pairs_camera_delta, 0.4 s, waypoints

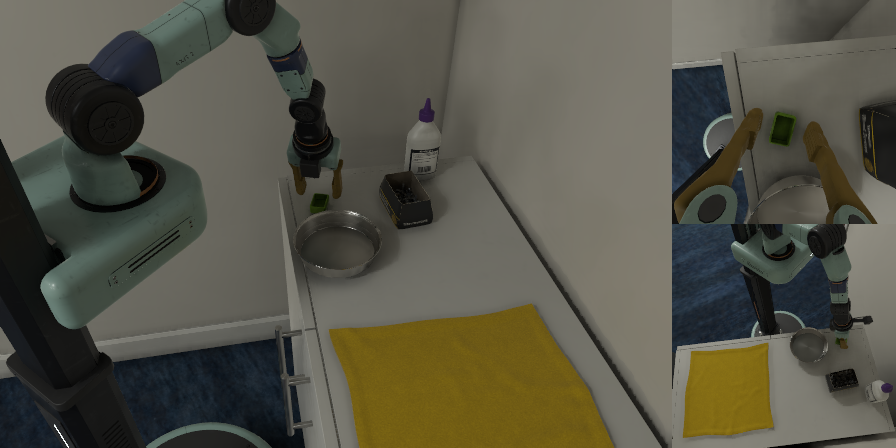R -32 -70 1053, 5 54 84, 98 12 -14, 52. Camera 679, 0 -76 -65

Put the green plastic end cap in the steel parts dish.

position x=+0 y=+23 z=+10 rotation rx=-0.6 ry=+0.0 rz=+0.1
